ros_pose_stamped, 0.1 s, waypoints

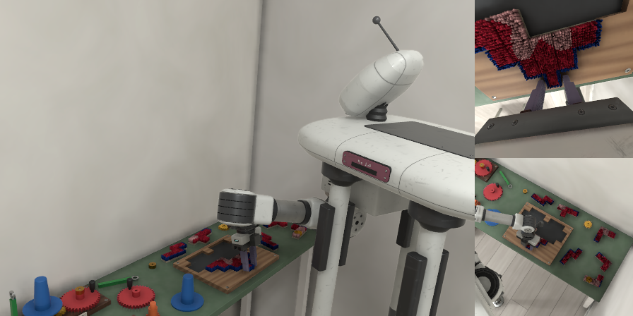R 495 144 30, -19 -8 -98, 39 -92 0, 35. Base. Camera -638 884 814, 83 -48 -29, -49 -87 6
pose: {position: {x: 0.4950, y: 0.1440, z: 0.0301}, orientation: {x: 0.974, y: 0.198, z: -0.104, w: 0.021}}
gripper: {position: 0.0354}
base: {forward: 0.0000, left: 0.0000, turn_left: 0.000}

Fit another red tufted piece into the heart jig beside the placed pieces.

pose: {position: {x: 0.4952, y: 0.1438, z: 0.0305}, orientation: {x: 0.975, y: 0.197, z: -0.104, w: 0.021}}
gripper: {position: 0.0347}
base: {forward: -0.0002, left: 0.0000, turn_left: 0.000}
